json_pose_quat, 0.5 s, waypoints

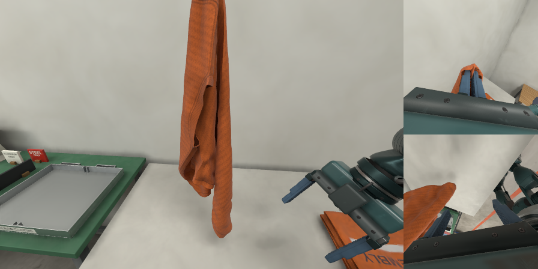R 354 -178 1131, 9 46 -88, -83 -45 -32, 97. L 523 34 1622, 66 -74 -14, -75 -66 0, 5. Base. Head 5 25. Camera 121 8 1420, 90 8 -42, 9 -100 0
{"right": {"position": [0.354, -0.178, 1.131], "rotation": [0.232, -0.849, 0.469, 0.074], "gripper": 0.097}, "left": {"position": [0.523, 0.034, 1.622], "rotation": [0.270, 0.686, -0.311, 0.600], "gripper": 0.005}, "base": [0.000, 0.000, 0.000], "head": [0.086, 0.436]}

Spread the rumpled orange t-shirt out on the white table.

{"right": {"position": [0.357, -0.160, 1.111], "rotation": [0.300, -0.749, 0.581, 0.102], "gripper": 0.094}, "left": {"position": [0.525, 0.036, 1.623], "rotation": [0.233, 0.702, -0.266, 0.618], "gripper": 0.000}, "base": [-0.001, 0.000, 0.000], "head": [0.084, 0.439]}
